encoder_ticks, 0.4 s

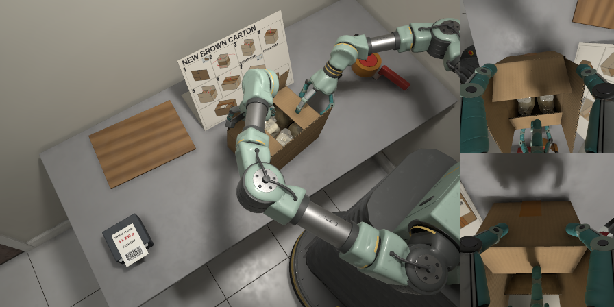R joints 85 35 -101 85 -91 64 57, 556 -104 130, 2 46 -89, -85 48 23, 103, tips 0 -60 147, 52 30 147, -52 29 147. L joints 99 25 -100 77 -114 102 42, 595 145 240, 4 0 -100, 92 39 4, 141, tips 0 76 147, 68 -39 147, -69 -40 146. Torso joints 420. Base. Camera 248 560 1252, 29 -27 -92, -68 -73 0
3012,2448,904,3020,1009,2780,2701,103,0,-60,147,52,30,147,-52,29,147,3176,2329,909,2922,749,3203,2531,141,0,76,147,68,-39,147,-69,-40,146,420,0,0,2048

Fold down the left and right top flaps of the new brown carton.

2985,2480,930,3041,1037,2755,2678,102,0,-60,147,52,30,147,-49,29,147,3186,2234,905,2810,744,3146,2344,142,0,82,147,71,-41,147,-71,-41,147,420,0,0,2048
